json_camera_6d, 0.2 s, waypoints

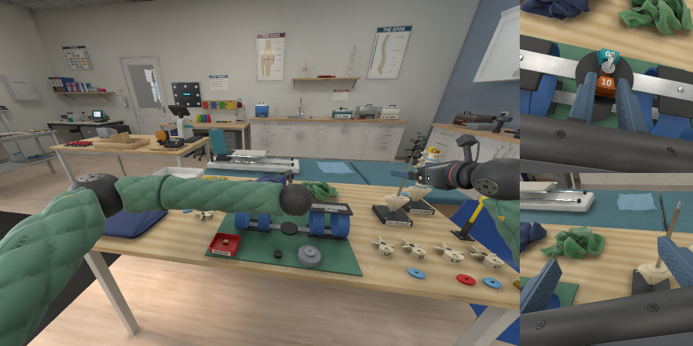R 499 -13 567, -5 -12 99, 98 -19 2, 110. L 121 112 659, 13 20 97, 99 7 -15, 23. Base. Camera 536, 0 -91 -41
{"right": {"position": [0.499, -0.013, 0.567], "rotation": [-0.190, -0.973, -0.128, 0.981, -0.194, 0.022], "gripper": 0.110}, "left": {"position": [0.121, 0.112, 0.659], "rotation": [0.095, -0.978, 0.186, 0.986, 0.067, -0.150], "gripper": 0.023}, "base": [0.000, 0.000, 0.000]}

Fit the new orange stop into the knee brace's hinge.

{"right": {"position": [0.499, -0.013, 0.567], "rotation": [-0.190, -0.974, -0.127, 0.981, -0.194, 0.022], "gripper": 0.110}, "left": {"position": [0.122, 0.112, 0.659], "rotation": [0.095, -0.978, 0.185, 0.986, 0.067, -0.150], "gripper": 0.018}, "base": [0.000, 0.000, 0.000]}
